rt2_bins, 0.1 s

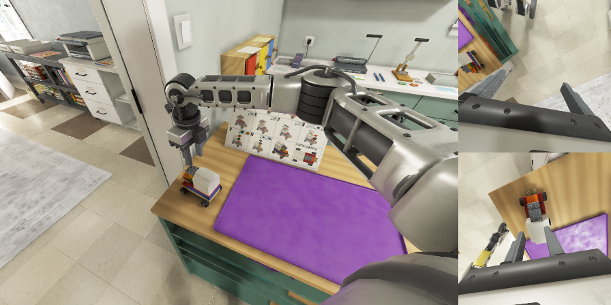R 520 -96 184, 1 0 -100, 56 -83 0, 38. L 359 291 422, 0 0 -100, 0 100 0, 110. Base. Head -24 42. Camera 116 -34 558, 68 -30 -67, -41 -91 0

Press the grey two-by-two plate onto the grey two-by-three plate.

0 121 126 132 128 128 128 92 128 128 128 128 128 128 0 128 128 128 128 128
